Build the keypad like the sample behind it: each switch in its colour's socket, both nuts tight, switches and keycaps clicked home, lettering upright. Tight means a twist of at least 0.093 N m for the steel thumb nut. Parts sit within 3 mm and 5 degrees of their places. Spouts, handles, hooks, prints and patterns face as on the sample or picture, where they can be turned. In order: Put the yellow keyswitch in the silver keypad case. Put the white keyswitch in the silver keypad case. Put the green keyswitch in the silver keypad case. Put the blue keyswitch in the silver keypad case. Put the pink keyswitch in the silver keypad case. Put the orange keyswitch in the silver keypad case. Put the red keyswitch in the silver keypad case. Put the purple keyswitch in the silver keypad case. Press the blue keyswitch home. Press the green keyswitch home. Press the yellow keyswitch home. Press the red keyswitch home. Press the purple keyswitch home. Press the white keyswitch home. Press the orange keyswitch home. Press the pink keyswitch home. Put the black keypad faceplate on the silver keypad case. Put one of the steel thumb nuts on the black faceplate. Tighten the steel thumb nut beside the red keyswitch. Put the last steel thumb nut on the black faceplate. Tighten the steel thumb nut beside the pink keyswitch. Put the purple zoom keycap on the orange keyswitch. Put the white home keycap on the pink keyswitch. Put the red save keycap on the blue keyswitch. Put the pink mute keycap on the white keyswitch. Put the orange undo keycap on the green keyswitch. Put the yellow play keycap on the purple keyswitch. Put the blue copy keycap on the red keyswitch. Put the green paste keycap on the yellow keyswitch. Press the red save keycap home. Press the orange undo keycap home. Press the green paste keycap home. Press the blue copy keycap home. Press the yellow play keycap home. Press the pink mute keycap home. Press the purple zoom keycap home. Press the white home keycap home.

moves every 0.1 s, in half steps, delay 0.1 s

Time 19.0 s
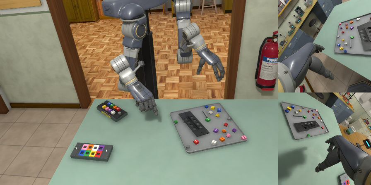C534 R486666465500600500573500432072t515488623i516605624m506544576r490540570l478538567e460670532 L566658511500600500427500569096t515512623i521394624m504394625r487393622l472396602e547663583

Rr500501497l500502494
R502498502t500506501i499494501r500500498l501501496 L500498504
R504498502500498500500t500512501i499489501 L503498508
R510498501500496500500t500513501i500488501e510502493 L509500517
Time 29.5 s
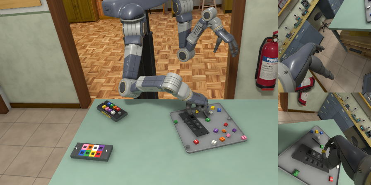C534 R536677460505600497598496519003t518533607i519558609m506545563r490542556l478542551e463660504 L602658569500600500427500569096t515512623i521394624m504394625r487393622l472396602e553673610

R382500468498560496500e465534577
R382500468496560498500e477528572
R381500466496560498500
R381500466496560500500
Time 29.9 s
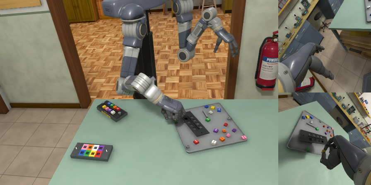C534 R509677452506600492596492473003t518533607i519558609m506545563r490542556l478542551e459667521 L602658569500600500427500569096t515512623i521394624m504394625r487393622l472396602e553673610

R383500466494560500500
R383498466494560500500
R384498468494560500500
R381500466494562502500e517508517
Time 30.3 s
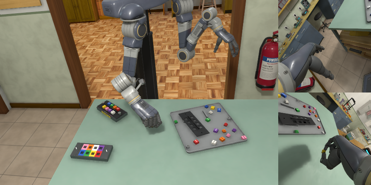C534 R483677443501599487573490433003t518533607i519558609m506545563r490542556l478542551e460670529 L602658569500600500427500569096t515512623i521394624m504394625r487393622l472396602e553673610

R383500466494562502500e522506504
R385500466494560502500e512502497
R385500466496560502500
R383498466496560504500
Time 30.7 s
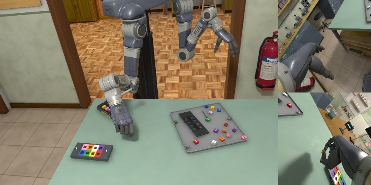C534 R457677435494599485535488407003t518533607i519558609m506545563r490542556l478542551e462670529 L602658569500600500427500569096t515512623i521394624m504394625r487393622l472396602e553673610

R383498464494560504500
R383500464494560504500
R396510467496554506500
R416526472496544506500
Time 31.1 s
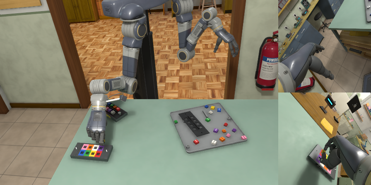C534 R431678427485598487491486401003t518533607i519558609m506545563r490542556l478542551e459668524 L602658569500600500427500569096t515512623i521394624m504394625r487393622l472396602e553673610

R447532482496530504500
R477526492498514502500
R496516498
hold
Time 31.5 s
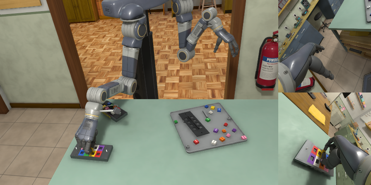C534 R423684425481598488477484404003t518533607i519558609m506545563r490542556l478542551e460668524 L602658569500600500427500569096t515512623i521394624m504394625r487393622l472396602e553673610

hold
hold
hold
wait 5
R498500502500504502500
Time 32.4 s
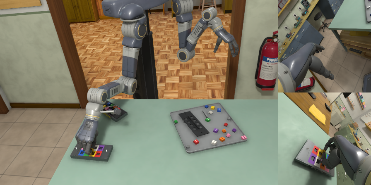C534 R423684425481597488478484404003t518533607i519558609m506545563r490542556l478542551e460668524 L602658569500600500427500569096t515512623i521394624m504394625r487393622l472396602e553673610

R498502502498508502500
R500508502498506500500
R500514504500504500500
R500514502
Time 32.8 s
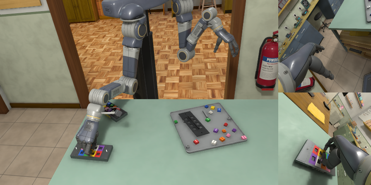C534 R423686425480597489474484405003t518533607i519558609m506545563r490542556l478542551e461669524 L602658569500600500427500569096t515512623i521394624m504394625r487393622l472396602e553673610

R500510502
hold
R500500504
R502500504500500498500
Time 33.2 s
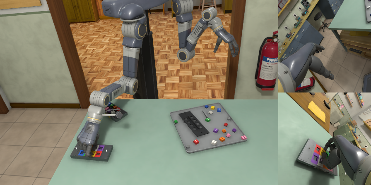C534 R423688425480597489473484405003t518534606i519558608m506545563r490542556l478542551e461669525 L602658569500600500427500569096t515512623i521394624m504394625r487393622l472396602e553673610

R500500504504500494500
R498500502509500483500e475488482
R496502500514500475500
R496502500512500477500t502506498i500493496r500501499
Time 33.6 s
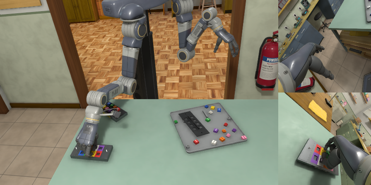C534 R423689425491599495472493404003t518534606i519558609m506545563r490542556l478542551e457666521 L602658569500600500427500569096t515512623i521394624m504394625r487393622l472396602e553673610

R496502500507500483500
R496500500503500492500
hold
hold
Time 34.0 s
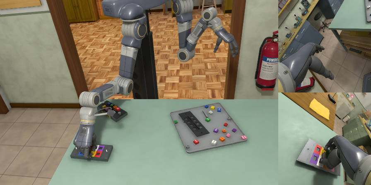C534 R424689425499600499472499404003t518533607i518557608m507545563r490543556l478542551e455665518 L602658569500600500427500568096t515512623i521394624m504394625r487393622l472396602e553673610

Rt501503499i501497498
Rt500501500i500500501
Rt500498500i500502500
Rt500497501i499503500
Rt500496500i499505500
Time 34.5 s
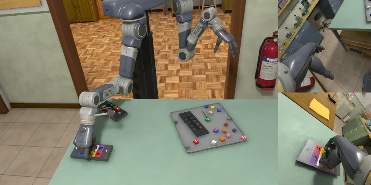C534 R423689425499600499472499404004t518532607i518558608m507545563r490543556l478542551e455665518 L602658569500600500427500569096t515512623i521394624m504394625r487393622l472396602e553673610

Rt500495501i499507500m500499503r500499502l500499501
Rt499495501i499506500m500499506r500498506l501497503
Rt499496500i499505500r500499504l500498504
Rt499498499i500501500m500500506r500497504l501498506
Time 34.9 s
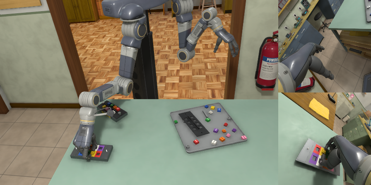C534 R423689425499600499472499404012t518528607i517565608m507544567r490541559l478540553e455665518 L602658569500600500427500569096t515512623i521394624m504394625r487393622l472396602e553673610

Rm500500505r500499505
Rt500501499i500499499m500499505r500499506l501500505
Rt500504499i500497499m500499502r500501503l500500501
Rt501507498i501494498m500500497r500501498l500501498
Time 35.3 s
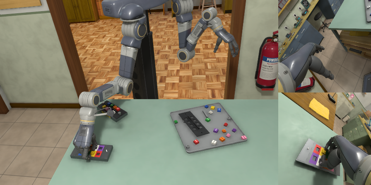C534 R423689425499600499472499404013t517527606i517565607m507543573r490540565l479539559e455665519 L602658569500600500427500569096t515512623i521394624m504394625r487393622l472396602e553673610

R500492502m500500497r500500497l501500497
R500484504t500500501i500501501m500500502r500500501l500500502
R513466507500498500500m500500502r500500502l500500502
R533446514500496500500m500500502r500500502l500500502
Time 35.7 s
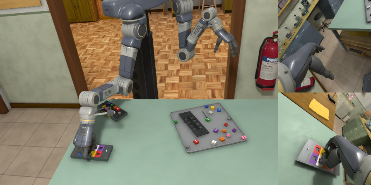C534 R423687425499600499472499404006t518532605i518562607m507543572r490540564l479539558e455665518 L602658569500600500427500569096t515512623i521394624m504394625r487393622l472396602e553673610

R562446524500490500500m500500501r500500501l500500501
R591464536500484500500r500500501
R607482541500482498500
R611494543502482498500
